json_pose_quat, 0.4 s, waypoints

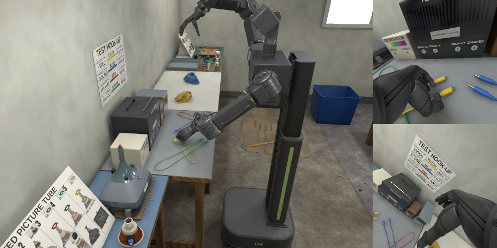R 466 -207 594, 0 0 -100, 100 0 0, 81, tips 13 -10 103, 18 89 104, 3 90 105, -11 90 102, -24 88 86. L 491 -15 24, 26 -39 -88, -83 -55 0, 8, tips 15 -25 91, 15 -54 91, 5 -37 63, -8 -34 56, -18 -33 50. Base. Camera 255 1407 911, 13 -87 -48, -99 -14 -1
{"right": {"position": [0.466, -0.207, 0.594], "rotation": [0.001, -0.707, -0.707, 0.001], "gripper": 0.081, "thumb": [0.013, -0.010, 0.103], "index": [0.018, 0.089, 0.104], "middle": [0.003, 0.090, 0.105], "ring": [-0.011, 0.090, 0.102], "little": [-0.024, 0.088, 0.086]}, "left": {"position": [0.491, -0.015, 0.024], "rotation": [0.115, 0.855, -0.458, 0.213], "gripper": 0.008, "thumb": [0.015, -0.025, 0.091], "index": [0.015, -0.054, 0.091], "middle": [0.005, -0.037, 0.063], "ring": [-0.008, -0.034, 0.056], "little": [-0.018, -0.033, 0.050]}, "base": [0.000, 0.000, 0.000]}

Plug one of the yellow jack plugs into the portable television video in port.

{"right": {"position": [0.466, -0.207, 0.593]}, "left": {"position": [0.503, -0.032, -0.001], "rotation": [0.112, 0.856, -0.459, 0.212], "index": [0.015, -0.053, 0.092], "middle": [0.005, -0.037, 0.062], "ring": [-0.008, -0.034, 0.055]}}
